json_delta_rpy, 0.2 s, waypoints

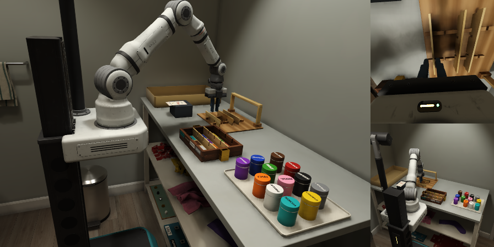R 611 201 88, 0 -1 -100, 100 2 0, 18. Base. Camera -27 -955 497, 35 87 -36, 93 -36 4

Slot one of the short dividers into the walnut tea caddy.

{"arm": {"position": {"x": 2.4, "y": 3.6, "z": -8.3}, "rotation": {"roll": 0.3, "pitch": 0.3, "yaw": 0.0}}}
